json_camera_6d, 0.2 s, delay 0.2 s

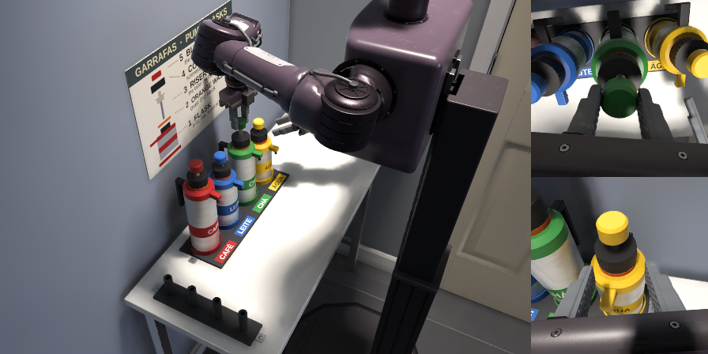R 41 -159 1501, -85 24 46, 21 -65 73, 50. L -74 -160 1377, 0 74 67, 62 -53 58, 35. Base. Camera 1111, 0 -74 -67
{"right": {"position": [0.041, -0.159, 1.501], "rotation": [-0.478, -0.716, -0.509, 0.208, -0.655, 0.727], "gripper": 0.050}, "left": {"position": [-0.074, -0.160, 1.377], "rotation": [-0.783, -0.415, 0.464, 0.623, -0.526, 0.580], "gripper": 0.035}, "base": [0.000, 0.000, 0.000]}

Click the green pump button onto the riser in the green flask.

{"right": {"position": [0.041, -0.158, 1.501], "rotation": [-0.478, -0.716, -0.509, 0.208, -0.655, 0.727], "gripper": 0.050}, "left": {"position": [-0.074, -0.153, 1.383], "rotation": [-0.782, -0.416, 0.463, 0.623, -0.527, 0.579], "gripper": 0.000}, "base": [0.000, 0.000, 0.000]}
